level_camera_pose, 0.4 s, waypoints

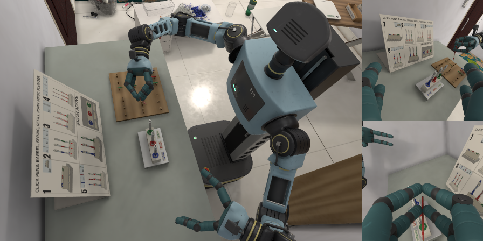R -68 622 404, 4 31 -95, -98 22 3, 0, tips 18 -7 130, 19 6 130, -19 8 131, -19 -8 131. L 107 569 73, -79 30 54, 45 -32 83, 112, tips 19 66 131, 19 -66 131, -19 -66 131, -19 66 131. Base. Camera 875, 11 88 45, 99 -12 0
R483655351504531405402522503000t500500500i500500500m500500500r500500500 L527642268421530554545468583112t500500500i500500500m500500500r500500500 B500500500

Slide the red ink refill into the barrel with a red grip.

R494650330525502403403501475000t500502499i500497498m500496498r500504498
